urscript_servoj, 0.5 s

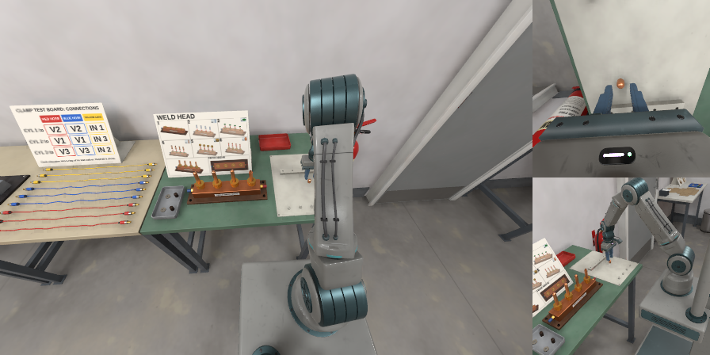R joints -7 35 -21 109 19 40 -28, 538 -85 44, 0 0 -100, -2 100 0, 30. Torso joints 497. Base. Head -2 50. Camera 0 147 679, 65 -3 -76, -4 -100 0
servoj([-0.1140, 0.6100, -0.3739, 1.8962, 0.3322, 0.6968, -0.4805])
rq_move(185)
set_torso([0.497])
set_base([0.000, 0.000, 0.0000])
set_head([-0.0425, 0.8665])

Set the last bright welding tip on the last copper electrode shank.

servoj([-0.0895, 0.6597, -0.3464, 1.9008, 0.3552, 0.6416, -0.5009])
set_base([0.000, 0.000, 0.0001])
set_head([-0.0407, 0.8663])
